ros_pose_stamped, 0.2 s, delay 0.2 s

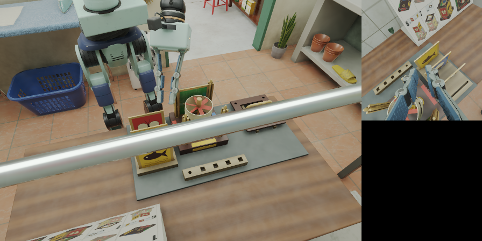R 582 49 1030, 52 -35 -78, -59 -81 -3, 20. Camera 978 -85 1434, -58 26 -77, 42 91 -1
pose: {position: {x: 0.5815, y: 0.0491, z: 1.0299}, orientation: {x: 0.896, y: -0.298, z: 0.317, w: 0.089}}
gripper: {position: 0.0200}

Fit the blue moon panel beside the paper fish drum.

pose: {position: {x: 0.5898, y: 0.0309, z: 1.0187}, orientation: {x: 0.838, y: -0.432, z: 0.305, w: 0.136}}
